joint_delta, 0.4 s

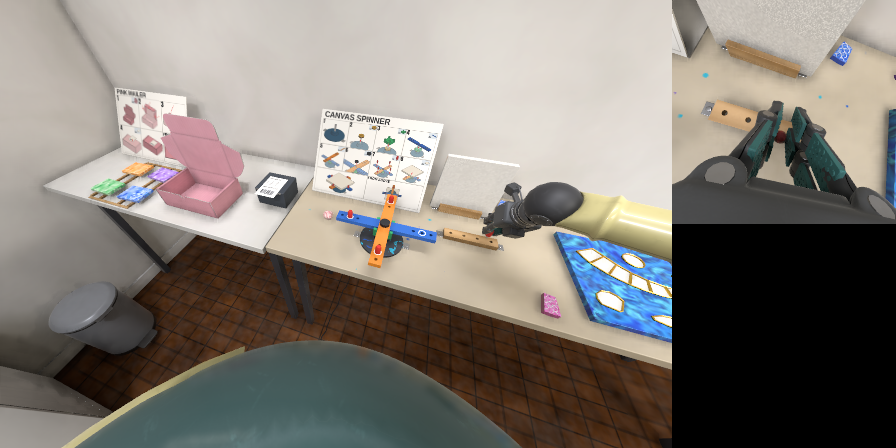R joints 107 44 70 119 66 60 67, 759 -91 84, 53 16 -83, 28 -96 0, 15. Torso joints 545. Base. Camera 118 43 575, 58 38 -72, 55 -84 0

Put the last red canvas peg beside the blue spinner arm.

R519448533557511554578485 T501 B500500500
